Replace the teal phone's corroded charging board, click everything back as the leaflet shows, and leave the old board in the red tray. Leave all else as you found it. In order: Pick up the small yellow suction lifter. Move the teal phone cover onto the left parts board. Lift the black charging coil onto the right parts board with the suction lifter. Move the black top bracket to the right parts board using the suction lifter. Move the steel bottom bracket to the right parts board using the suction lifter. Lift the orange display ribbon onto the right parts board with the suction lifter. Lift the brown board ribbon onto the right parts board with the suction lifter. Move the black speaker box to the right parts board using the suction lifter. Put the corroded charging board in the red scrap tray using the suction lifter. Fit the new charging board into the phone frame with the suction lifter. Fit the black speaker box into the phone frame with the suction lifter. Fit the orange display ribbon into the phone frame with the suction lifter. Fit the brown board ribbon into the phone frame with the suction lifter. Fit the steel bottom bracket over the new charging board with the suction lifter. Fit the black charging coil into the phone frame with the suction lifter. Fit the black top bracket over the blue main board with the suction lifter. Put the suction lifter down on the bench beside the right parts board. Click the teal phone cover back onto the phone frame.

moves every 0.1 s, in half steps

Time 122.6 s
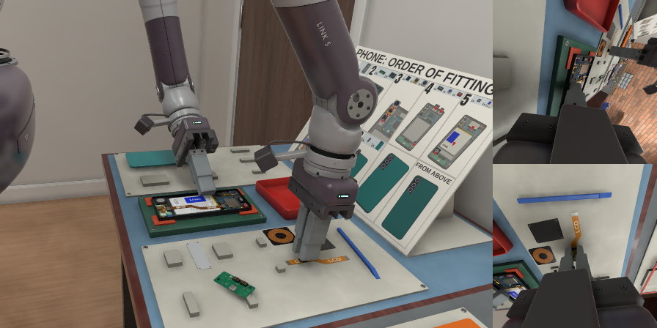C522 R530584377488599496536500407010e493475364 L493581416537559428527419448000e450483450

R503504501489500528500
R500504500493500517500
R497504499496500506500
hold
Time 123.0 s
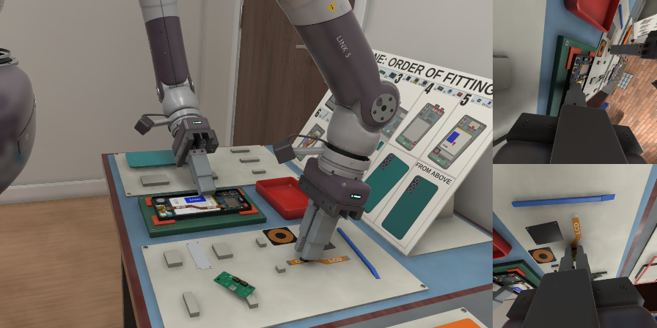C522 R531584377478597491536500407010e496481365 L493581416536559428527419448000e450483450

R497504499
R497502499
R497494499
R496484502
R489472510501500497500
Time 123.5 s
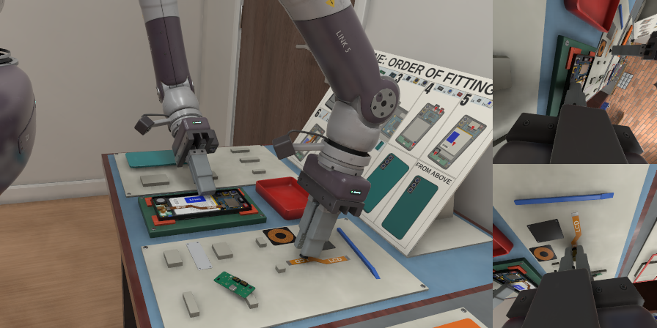C522 R530582377478597491536500407010e495480365 L493581416536559428527419448000e450483450

R477468521502500495500
R460470536504500494500
R446472552504500491500
R438478558505500488500
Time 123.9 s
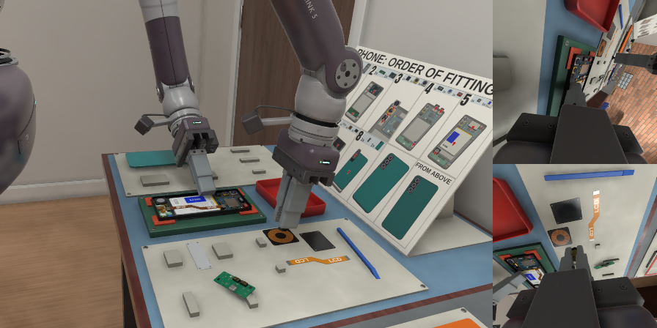C522 R521576386485599494536500407010e488470369 L493581416536559428527419448000e450483450

R436486559505500488500
R437492561506500490500
R439496560506500490500
R440500558505500488500
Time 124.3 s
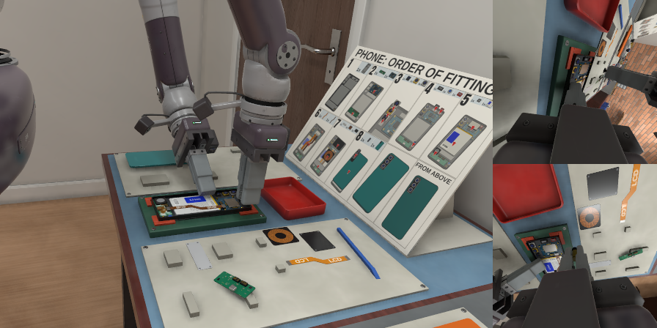C522 R507575399494600497536499407010e478463375 L493581416537559428527419448000e450483450

R442506554506500490500
R458514541505500493500
R474518524504500494500
R488514511
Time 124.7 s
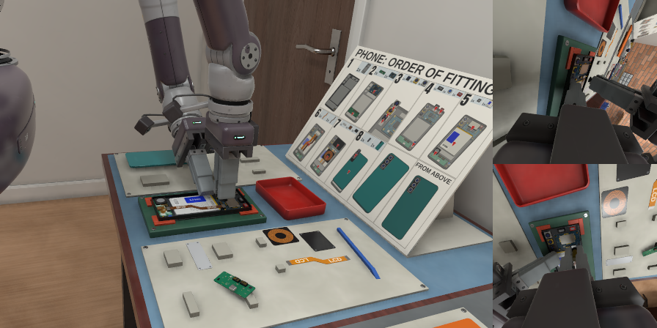C522 R499578407500600500536500407010e471462381 L493581416536559428527419448000e450483450

R496506502
R500502500
hold
hold
R499500498
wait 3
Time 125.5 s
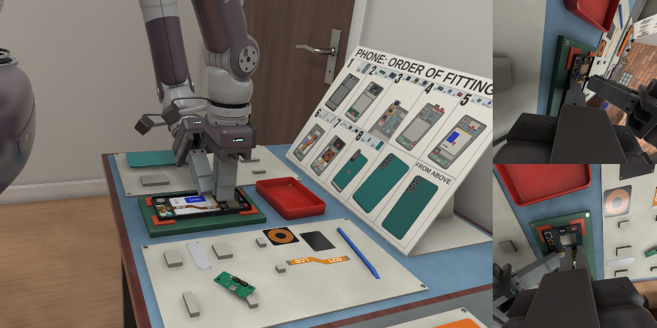C522 R499579407500600500536500407010e471463382 L493581416536559428527419448000e450483450

R497504499
R497510499500502500500
R499510498
R499506498
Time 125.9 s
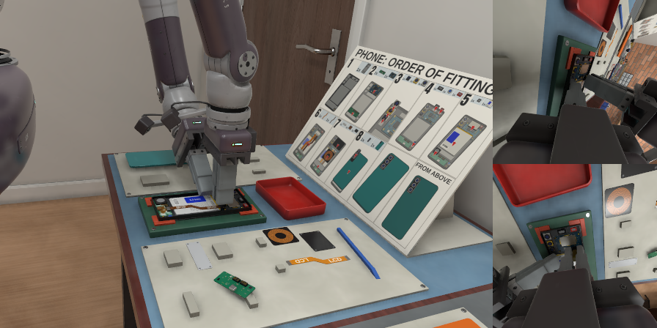C522 R499581407500600500535500406010e472464382 L493581416536559428527419448000e450483450

R499504498
R499504498
hold
hold
R499500498
R499498498
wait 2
R499502498
R499504498
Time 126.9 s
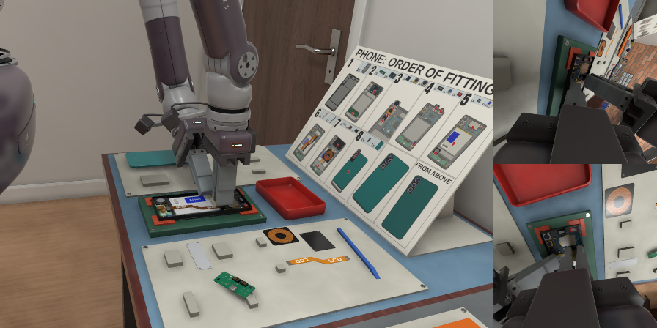C522 R499581407500600500535500406010e472464382 L493581416537559428527419448000e450483450

hold
hold
R499498498
R499488498
R499478498
